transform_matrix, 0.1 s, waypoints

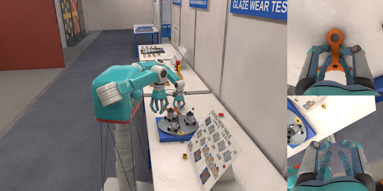R 345 -330 333, -1 0 -100, -85 -52 1, 28, tips 0 -21 123, 21 0 123, 0 20 123, -21 0 123. L 389 385 12, -1 1 -100, 98 21 -1, 25, tips 0 19 121, 19 0 121, 0 -19 121, -20 0 121. Base. Camera 546 -1454 897, -23 90 -38, 97 23 -4
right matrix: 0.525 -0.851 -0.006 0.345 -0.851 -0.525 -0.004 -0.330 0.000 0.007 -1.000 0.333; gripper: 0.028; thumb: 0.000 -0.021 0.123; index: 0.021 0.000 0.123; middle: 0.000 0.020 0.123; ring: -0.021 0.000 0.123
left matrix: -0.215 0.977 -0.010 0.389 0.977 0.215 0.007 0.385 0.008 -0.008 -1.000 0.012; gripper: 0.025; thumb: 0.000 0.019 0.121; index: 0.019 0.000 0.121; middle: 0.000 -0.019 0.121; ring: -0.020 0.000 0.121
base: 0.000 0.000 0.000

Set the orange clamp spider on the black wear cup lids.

right matrix: 0.528 -0.849 -0.009 0.345 -0.850 -0.528 -0.004 -0.330 -0.001 0.009 -1.000 0.333; gripper: 0.027; thumb: 0.000 -0.020 0.123; index: 0.020 0.000 0.123; ring: -0.020 0.000 0.123
left matrix: -0.202 0.979 -0.006 0.394 0.979 0.203 0.006 0.362 0.007 -0.005 -1.000 0.070; gripper: 0.011; thumb: 0.000 -0.002 0.108; index: -0.012 0.000 0.100; middle: 0.000 0.012 0.100; ring: 0.012 0.000 0.100
